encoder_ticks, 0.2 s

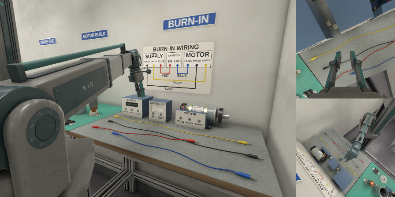R joints -69 102 126 126 -11 -94 38, 355 658 177, 23 4 -97, 48 -88 7, 25. Torso joints 545. Base. Camera 238 -257 337, 17 97 -19, 99 -17 0
1266,3204,126,126,1918,973,2482,25,545,0,0,2048

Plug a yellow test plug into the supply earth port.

1253,3196,118,118,1925,1036,2368,25,545,0,0,2048
